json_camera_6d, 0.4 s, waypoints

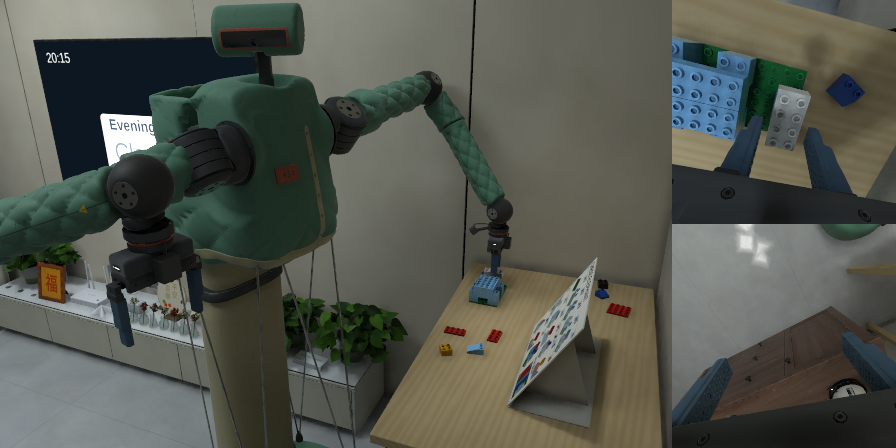R -258 143 868, 4 93 36, 65 -29 70, 110. L 563 149 2049, 3 93 36, 44 -34 83, 42. Base. Camera 970, -4 -93 -35
{"right": {"position": [-0.258, 0.143, 0.868], "rotation": [-0.756, -0.207, 0.621, 0.653, -0.291, 0.699], "gripper": 0.110}, "left": {"position": [0.563, 0.149, 2.049], "rotation": [-0.898, -0.131, 0.421, 0.439, -0.337, 0.833], "gripper": 0.042}, "base": [0.000, 0.000, 0.000]}

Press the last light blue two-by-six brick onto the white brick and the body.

{"right": {"position": [-0.258, 0.144, 0.867], "rotation": [-0.756, -0.206, 0.621, 0.653, -0.291, 0.699], "gripper": 0.110}, "left": {"position": [0.619, 0.157, 1.973], "rotation": [-0.972, -0.160, 0.174, 0.221, -0.354, 0.909], "gripper": 0.048}, "base": [0.000, 0.000, 0.000]}
